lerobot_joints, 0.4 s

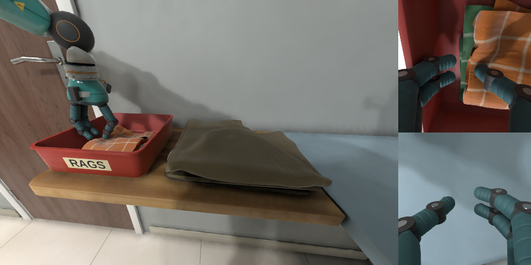R joints 138 78 -120 95 116 -75 33, 519 -314 158, -1 -1 -100, 100 1 -1, 23, tips 0 -21 145, 12 19 147, -12 19 147. L joints 110 112 -116 122 -93 64 -33, 335 466 6, -4 9 -100, 43 -90 -10, 22, tips 0 21 145, 12 -18 146, -12 -19 146. Torso joints 424. Base. Head 30 25. Camera 182 46 169, 78 45 -42, 50 -87 0
{"right_j1.pos": 138.2, "right_j2.pos": 77.6, "right_j3.pos": -120.0, "right_j4.pos": 94.8, "right_j5.pos": 116.4, "right_j6.pos": -75.3, "right_j7.pos": 33.0, "right_grip.pos": 18, "right_thumb_x.pos": 0.0, "right_thumb_y.pos": -20.6, "right_thumb_z.pos": 145.5, "right_index_x.pos": 11.5, "right_index_y.pos": 19.4, "right_index_z.pos": 146.6, "right_middle_x.pos": -11.5, "right_middle_y.pos": 19.3, "right_middle_z.pos": 146.6, "left_j1.pos": 110.1, "left_j2.pos": 112.1, "left_j3.pos": -115.6, "left_j4.pos": 122.3, "left_j5.pos": -93.1, "left_j6.pos": 64.0, "left_j7.pos": -33.0, "left_grip.pos": 17, "left_thumb_x.pos": 0.0, "left_thumb_y.pos": 20.6, "left_thumb_z.pos": 145.2, "left_index_x.pos": 11.5, "left_index_y.pos": -17.8, "left_index_z.pos": 146.0, "left_middle_x.pos": -11.5, "left_middle_y.pos": -18.7, "left_middle_z.pos": 146.4, "t1.pos": 423.8, "forward.pos": 0.0, "left.pos": 0.0, "turn_left.pos": 0.0, "pan.pos": 30.0, "tilt.pos": 25.0}

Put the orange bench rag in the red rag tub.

{"right_j1.pos": 138.2, "right_j2.pos": 77.6, "right_j3.pos": -120.0, "right_j4.pos": 94.8, "right_j5.pos": 116.4, "right_j6.pos": -75.3, "right_j7.pos": 33.0, "right_grip.pos": 18, "right_thumb_x.pos": 0.0, "right_thumb_y.pos": -21.2, "right_thumb_z.pos": 145.5, "right_index_x.pos": 11.5, "right_index_y.pos": 19.0, "right_index_z.pos": 146.5, "right_middle_x.pos": -11.5, "right_middle_y.pos": 19.2, "right_middle_z.pos": 146.8, "left_j1.pos": 112.3, "left_j2.pos": 113.7, "left_j3.pos": -111.3, "left_j4.pos": 123.7, "left_j5.pos": -92.1, "left_j6.pos": 73.1, "left_j7.pos": -32.7, "left_grip.pos": 18, "left_thumb_x.pos": 0.0, "left_thumb_y.pos": 20.6, "left_thumb_z.pos": 145.1, "left_index_x.pos": 11.5, "left_index_y.pos": -19.1, "left_index_z.pos": 146.2, "left_middle_x.pos": -11.5, "left_middle_y.pos": -18.7, "left_middle_z.pos": 146.4, "t1.pos": 423.8, "forward.pos": 0.0, "left.pos": 0.1, "turn_left.pos": 0.0, "pan.pos": 30.0, "tilt.pos": 25.0}
